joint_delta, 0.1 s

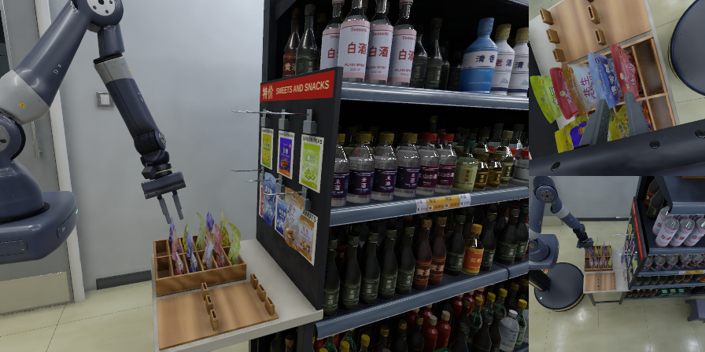R joints -18 42 115 -55 24 -19, 423 37 901, 24 -28 -93, -97 -1 -25, 23. Torso joints 583. Camera 370 -758 1203, 37 90 -22, 93 -37 3

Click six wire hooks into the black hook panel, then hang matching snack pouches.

R511511476602522382500
